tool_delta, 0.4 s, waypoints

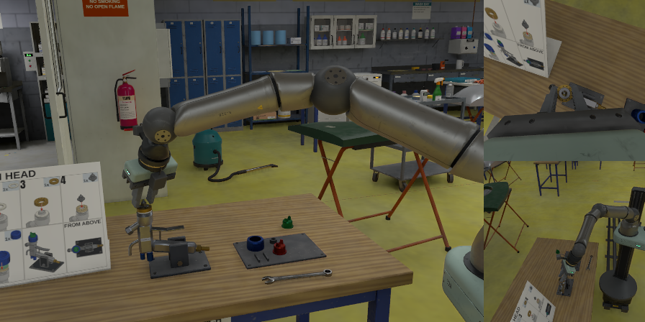R -243 348 956, -33 87 38, 75 -1 66, 28. Base. Camera 1383, -1 26 97, 100 2 0

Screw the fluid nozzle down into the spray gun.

R501498500538500437500 B500500500
